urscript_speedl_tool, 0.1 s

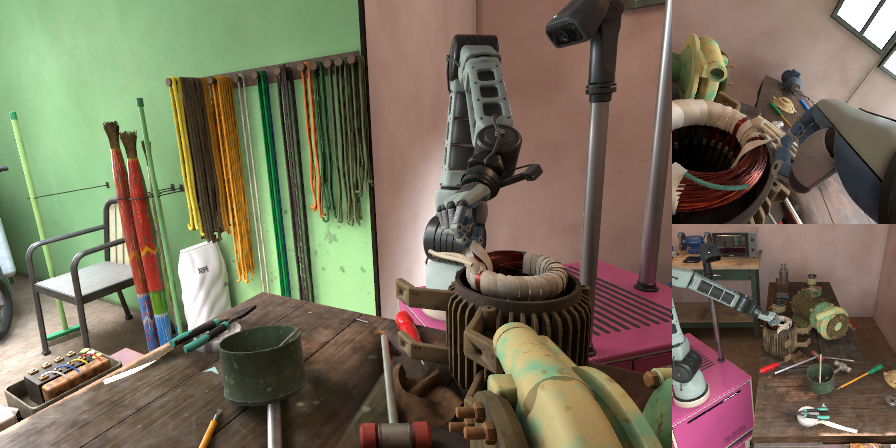R 193 215 652, -11 90 -43, -77 -35 -54, 0, tips 15 35 89, 15 46 93, 5 38 53, -9 37 47, -18 35 43. Camera 419, -2 24 97, 100 7 0

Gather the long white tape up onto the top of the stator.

speedl(in_tool([-0.013, -0.010, 0.025, -0.35, 0.13, -0.34]), a=5)
rq_move(255)
set_thumb([0.000, 0.000, 0.000])
set_index([0.000, 0.000, 0.000])
set_middle([0.000, 0.000, 0.000])
set_ring([0.000, 0.000, 0.000])
set_little([0.000, 0.000, 0.000])
